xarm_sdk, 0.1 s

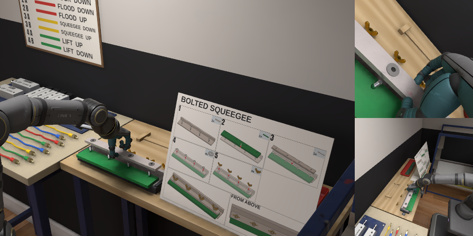R 541 63 57, 0 0 -100, 100 1 0, 14, tips 14 21 91, 14 57 92, 5 38 53. Base. Camera -307 -802 784, 71 54 -45, 60 -80 -2
arm.set_servo_cartesian([541.4, 62.6, 57.3, 179.8, 0.0, 90.5])
arm.set_gripper_position(148)
arm.move_thumb(14.4, 20.8, 90.6)
arm.move_index(14.2, 56.9, 91.6)
arm.move_middle(5.0, 38.0, 53.0)
base.move(0.0, 0.0, 0.0)

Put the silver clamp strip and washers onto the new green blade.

arm.set_servo_cartesian([536.7, 62.3, 56.8, 180.1, 0.1, 90.5])
arm.set_gripper_position(0)
arm.move_thumb(14.9, 30.0, 87.1)
arm.move_index(15.4, 47.6, 87.8)
arm.move_middle(5.0, 38.0, 52.9)
base.move(-0.2, 0.1, 0.0)
